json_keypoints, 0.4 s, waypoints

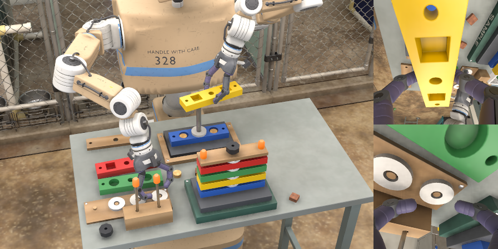R 545 -178 888, 37 21 -91, -50 86 0, 49, tips 0 -33 130, 0 32 131. L 343 38 1080, 9 -39 -92, 98 22 0, 43, tips 0 30 145, 0 -30 146. Base. Camera 1748 -357 2168, -75 17 -64, 22 97 -1
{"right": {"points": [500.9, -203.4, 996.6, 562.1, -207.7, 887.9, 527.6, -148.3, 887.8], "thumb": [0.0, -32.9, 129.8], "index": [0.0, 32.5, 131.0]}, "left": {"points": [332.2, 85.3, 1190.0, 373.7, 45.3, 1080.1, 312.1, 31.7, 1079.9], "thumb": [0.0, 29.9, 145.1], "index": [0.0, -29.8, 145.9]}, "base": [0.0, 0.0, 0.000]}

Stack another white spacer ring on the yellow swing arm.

{"right": {"points": [501.0, -203.6, 996.5, 562.3, -208.2, 887.8, 527.5, -148.3, 887.8], "thumb": [0.0, -32.9, 129.7], "index": [0.0, 33.1, 130.7]}, "left": {"points": [317.3, 52.9, 1179.3, 342.5, 5.2, 1069.4, 294.0, 4.4, 1069.3], "thumb": [0.0, 0.3, 134.1], "index": [0.0, 13.2, 126.8]}, "base": [0.3, 0.2, 0.000]}
